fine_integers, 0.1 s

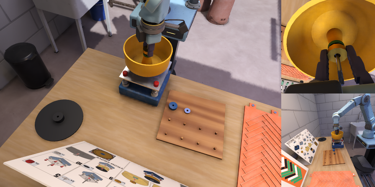R 582 145 199, 0 0 -100, -76 -66 0, 31. Base. Camera 1016 275 605, -55 -19 -82, -37 93 3
58155,14480,19935,28576,-13031,13,3073,0,0,0

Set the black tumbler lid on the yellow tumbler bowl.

58473,13833,19935,25159,-18796,10,0,5,-5,0
